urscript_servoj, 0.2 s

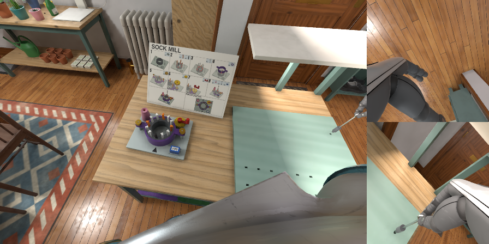R joints -11 65 49 38 78 -63 -51, 232 -810 947, 0 0 -100, 93 -38 0, 0, tips 15 40 124, 17 50 125, 6 44 69. L joints -44 15 -2 64 2 -54 1, -258 381 640, -95 20 -25, -27 -9 96, 96, tips 15 12 123, 21 -106 124, 4 -106 125. Torso joints 381. Base. Head -21 54. Camera 113 -26 1428, 55 -21 -81, -36 -93 0
servoj([-0.1921, 1.1281, 0.8510, 0.6582, 1.3697, -1.0937, -0.8895]) # right
rq_move(255) # right
set_thumb([0.015, 0.040, 0.124]) # right
set_index([0.017, 0.050, 0.125]) # right
set_middle([0.006, 0.044, 0.069]) # right
servoj([-0.7638, 0.2627, -0.0406, 1.1195, 0.0394, -0.9401, 0.0126]) # left
rq_move(0) # left
set_thumb([0.015, 0.012, 0.123]) # left
set_index([0.021, -0.106, 0.124]) # left
set_middle([0.004, -0.106, 0.125]) # left
set_torso([0.381])
set_base([0.000, 0.000, 0.0000])
set_head([-0.3641, 0.9422])

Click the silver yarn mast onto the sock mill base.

servoj([-0.4015, 1.0411, 1.0093, 0.9745, 1.3181, -1.1363, -0.6844]) # right
set_thumb([0.016, 0.045, 0.123]) # right
set_index([0.018, 0.046, 0.124]) # right
servoj([-0.7633, 0.2628, -0.0406, 1.1185, 0.0402, -0.9396, 0.0120]) # left
